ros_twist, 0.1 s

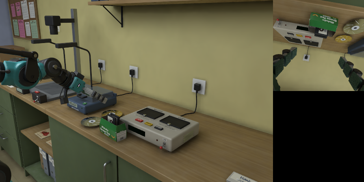R 529 310 213, 60 51 -61, -65 76 0, 116. Camera 674 -673 555, 2 95 -30, 100 -2 0

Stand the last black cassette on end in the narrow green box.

twist: {linear: {x: 0.000, y: 0.000, z: 0.000}, angular: {x: 0.00, y: 0.00, z: 0.00}}
gripper: {position: 0.116}
